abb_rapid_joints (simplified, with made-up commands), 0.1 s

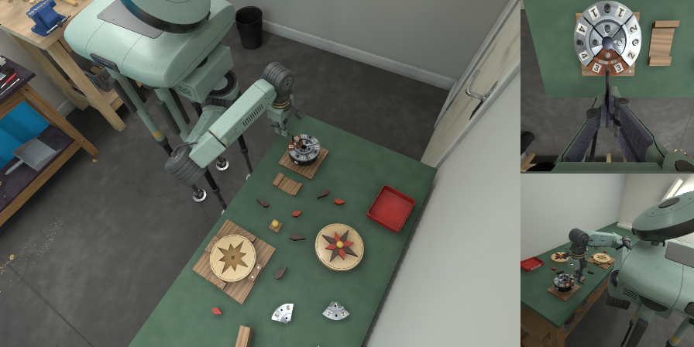R joints 74 106 -50 136 -49 103 75, 471 6 127, 0 1 -100, -3 -100 -1, 4. Torso joints 569. Base. Camera 824 -537 996, -33 36 -87, 85 52 -11
MoveAbsJ [73.8,105.6,-50.1,136.3,-48.9,102.8,74.9], v10, fine, tool0;
g_MoveTo 3.5;
Set_torso [569.5];
Set_base [0.0,0.0,0.0];

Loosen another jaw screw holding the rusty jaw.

MoveAbsJ [76.8,104.7,-50.5,135.8,-50.1,104.0,43.2], v150, fine, tool0;
g_MoveTo 0.0;
Set_base [0.1,-0.1,0.0];
